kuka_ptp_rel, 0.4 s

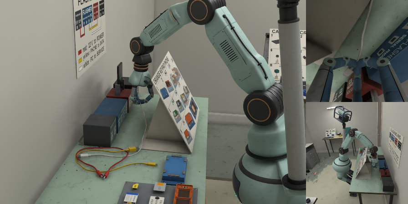R joints 32 24 94 8 50 -41, 434 -274 866, 4 -2 -100, 100 9 4, 0, tips 0 -7 132, 5 2 132, -5 4 131. Torso joints 161. Base. Camera 179 1260 1472, 12 -93 -36, -99 -14 2

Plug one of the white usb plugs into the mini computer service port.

PTP_REL {A1 6.77, A2 5.85, A3 -8.74, A4 1.23, A5 3.16, A6 -22.78}
SET_thumb({thumb_x 0.0, thumb_y 3.0, thumb_z -2.9})
SET_index({index_x -5.0, index_y -2.0, index_z -3.9})
SET_middle({middle_x 4.0, middle_y -2.0, middle_z -3.9})
